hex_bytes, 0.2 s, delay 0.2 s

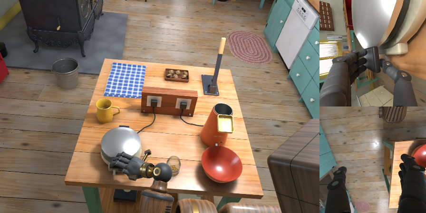R 731 735 531, 0 100 0, -100 0 4, 126, tips 0 -75 145, 23 74 147, 0 74 147, -23 74 147. L -101 966 591, -77 49 41, 45 87 -20, 27, tips 0 23 145, 23 -22 146, 0 -22 146, -23 -23 147. Camera 1054, 6 71 71, 100 -8 0

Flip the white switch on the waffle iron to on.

80080080080080080000080080080080080080080080080080080080074B85B7538098297F570080080080080082A7FF80083080B80083580A
